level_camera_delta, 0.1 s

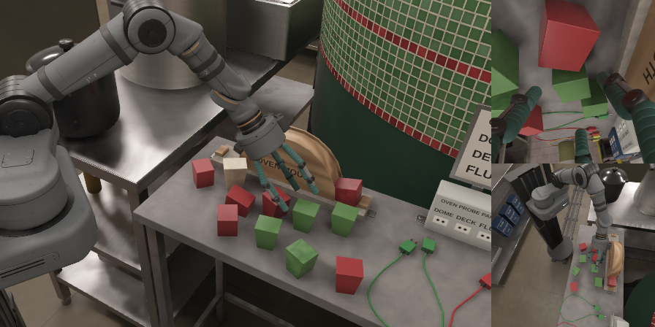R 146 722 810, 56 79 -25, -1 30 95, 79. Base. Camera 819, 2 62 79, 100 -3 0

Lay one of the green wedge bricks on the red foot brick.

R515520493501500500490 B500500500
